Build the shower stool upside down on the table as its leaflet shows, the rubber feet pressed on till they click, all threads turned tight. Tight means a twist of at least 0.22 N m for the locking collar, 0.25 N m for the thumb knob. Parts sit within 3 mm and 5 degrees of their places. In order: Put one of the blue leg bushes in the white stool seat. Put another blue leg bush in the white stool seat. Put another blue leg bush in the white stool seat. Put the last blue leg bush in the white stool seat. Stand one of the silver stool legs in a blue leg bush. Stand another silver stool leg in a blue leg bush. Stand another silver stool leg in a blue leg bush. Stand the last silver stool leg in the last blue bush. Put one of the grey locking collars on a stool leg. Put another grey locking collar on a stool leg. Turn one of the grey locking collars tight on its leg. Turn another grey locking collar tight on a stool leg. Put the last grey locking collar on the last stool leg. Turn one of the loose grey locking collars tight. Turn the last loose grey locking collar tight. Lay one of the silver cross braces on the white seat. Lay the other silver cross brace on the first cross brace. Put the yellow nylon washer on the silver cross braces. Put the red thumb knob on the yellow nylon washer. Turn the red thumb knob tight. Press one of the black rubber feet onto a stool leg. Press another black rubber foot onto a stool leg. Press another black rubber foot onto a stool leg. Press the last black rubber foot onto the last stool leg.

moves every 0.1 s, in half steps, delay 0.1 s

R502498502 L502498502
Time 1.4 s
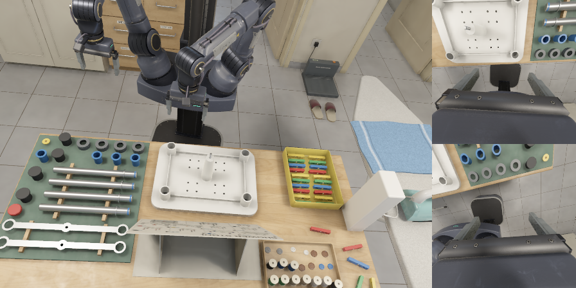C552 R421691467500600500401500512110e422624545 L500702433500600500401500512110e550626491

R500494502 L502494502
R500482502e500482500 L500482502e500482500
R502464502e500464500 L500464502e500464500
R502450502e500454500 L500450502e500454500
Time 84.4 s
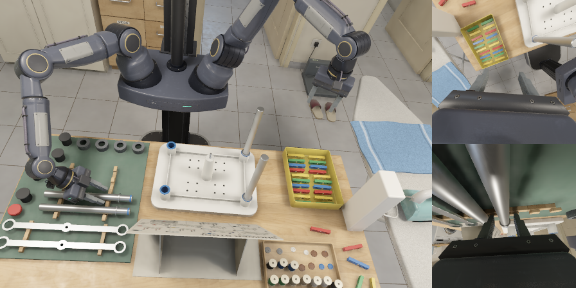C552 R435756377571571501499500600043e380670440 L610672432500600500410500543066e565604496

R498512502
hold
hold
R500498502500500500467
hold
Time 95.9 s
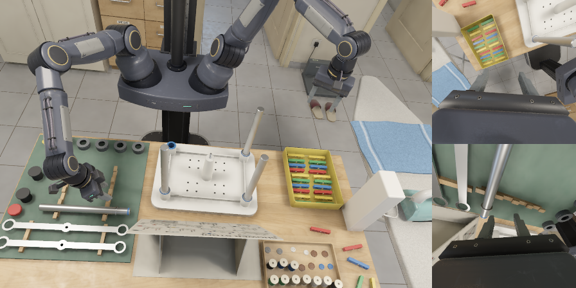C552 R439743373539590518458500591043e398656432 L610672432500600500410500543066e565604496

R479512463511544466500
R485512472507536470500
R491512480503530476500
R494512488501526480500
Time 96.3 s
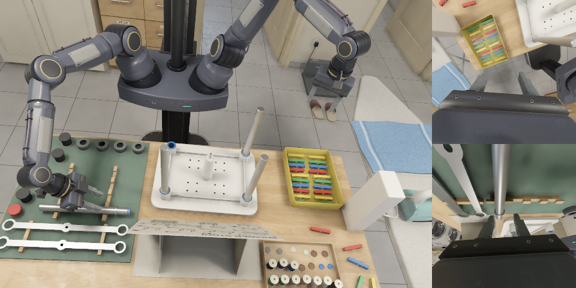C552 R435746366563577508487500599043e392668432 L610672432500600500410500543066e565604496

R498512494500518486500
R500514498500510490500
hold
R500502502
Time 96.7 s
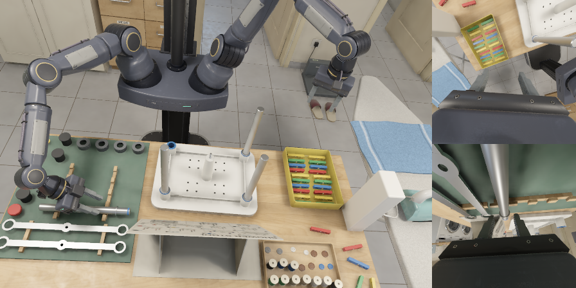C552 R434749364571571501498500600043e387673434 L610672432500600500410500543066e565604496

hold
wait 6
R502498502
hold
hold
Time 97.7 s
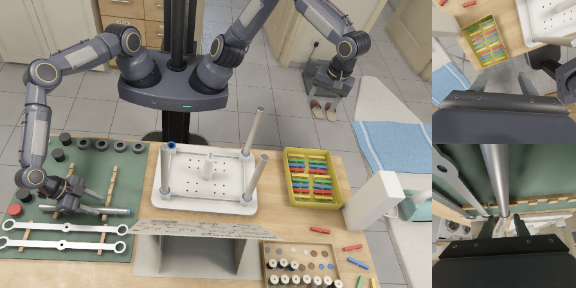C552 R435749364571571501498500600043e387674434 L610672432500600500410500543066e565604496

hold
R502512504
R502526504
R500534504e500528500
R500534502e500532500
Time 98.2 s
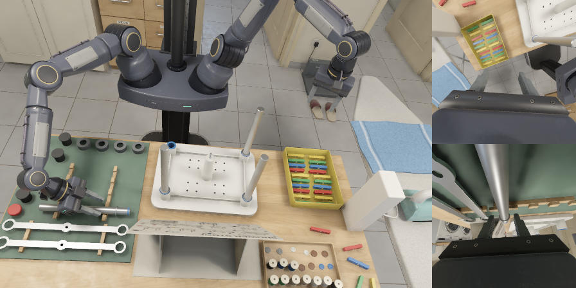C552 R435752364571571501498500600043e387675434 L610672432500600500410500543066e565604496

R500530502
R500524502
R500512502
hold
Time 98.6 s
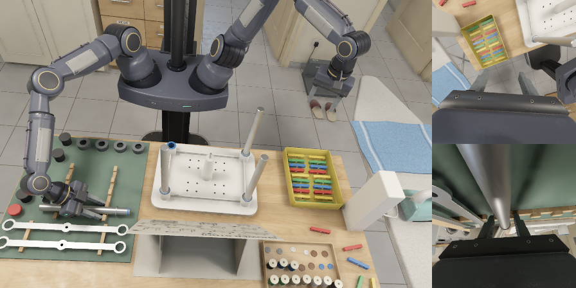C552 R435758364571571501498500600043e388681433 L610672432500600500410500543066e565604496

R500500502
R498498502500500500467
hold
R500498502
hold
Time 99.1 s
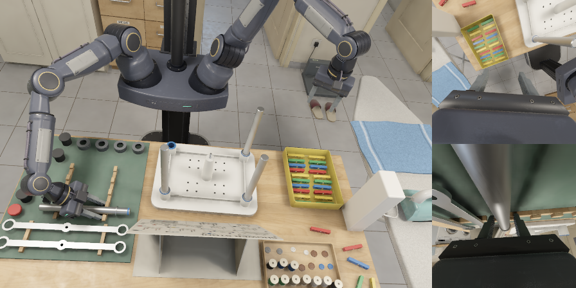C552 R435759364571571501498500600043e388681433 L610672432500600500410500543066e565604496

hold
hold
hold
hold
R500472502
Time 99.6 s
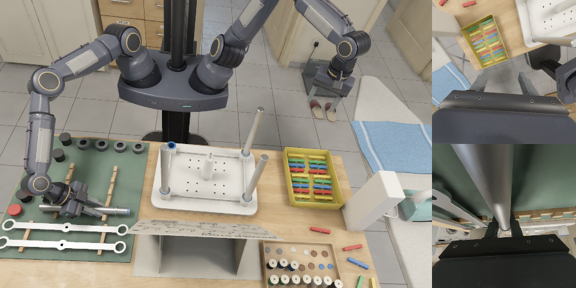C552 R435759364571571501498500600024e388681433 L610672432500600500410500543066e565604496

R500446504500498502500
R502438510498484510500
R505448520497468518500
R511462534495452524500
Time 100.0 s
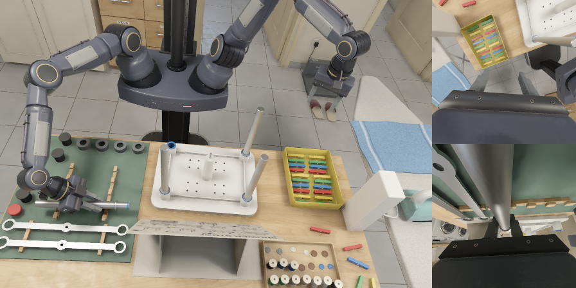C552 R435749366567574506491501600024e388674434 L610672432500600500410500543066e565604496

R517466549491442526500
R524470561487440526500
R528470567483436524500
R528472567481436519500e518438511
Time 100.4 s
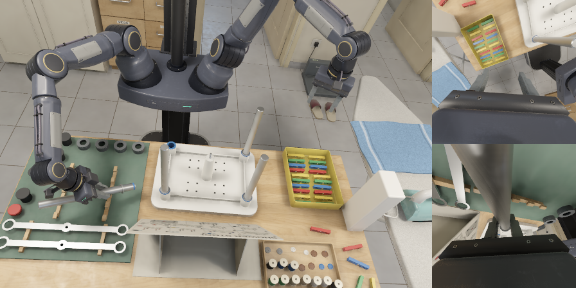C552 R440743376546586523452502588024e395663432 L610672432500600500410500543066e565604496

R528472567479436517500
R530474565478438515500
R532472563474438513500
R532472557472440511500
